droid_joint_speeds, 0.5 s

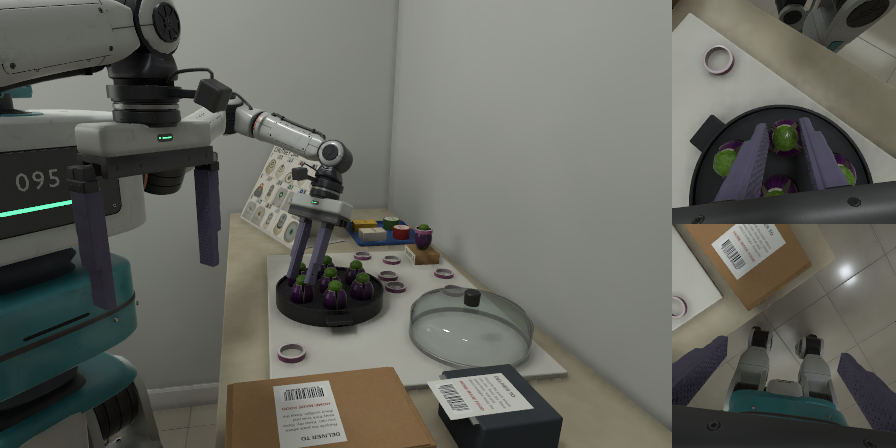R joints 109 5 -74 101 -67 102 -79, 302 41 257, 0 0 -100, 0 -100 0, 128. L joints 62 120 -76 118 123 -79 77, 209 439 93, -4 -42 -91, -100 8 1, 36. Torso joints 372. Base. Camera 707 -259 455, -49 82 -28, 85 52 2

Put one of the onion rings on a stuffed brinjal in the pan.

[0.00, 0.00, 0.00, 0.00, 0.00, 0.00, 0.00, 0.00, 0.01, 0.02, 0.12, -0.03, 0.05, -0.11, 0.04, 0.54, 0.000, 0.000, 0.000, 0.000]
